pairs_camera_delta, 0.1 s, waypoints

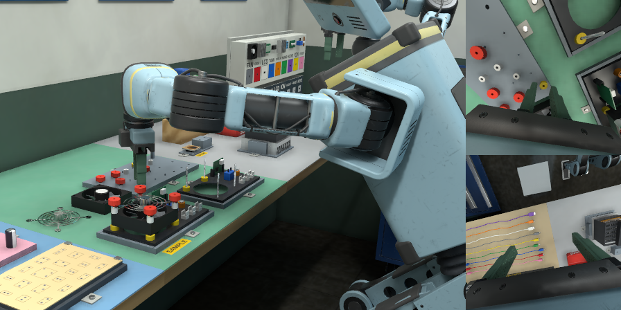R 328 -327 1853, -4 96 28, -46 23 -86, 110. L -215 50 1310, -4 96 28, 34 27 -90, 26. Base. Camera 470, 4 -96 -28

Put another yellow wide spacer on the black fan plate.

L: position x=-1 y=+17 z=+5 rotation rx=+0.2 ry=-0.4 rz=+0.1 | base forward=+0 left=+0 turn_left=+0.0
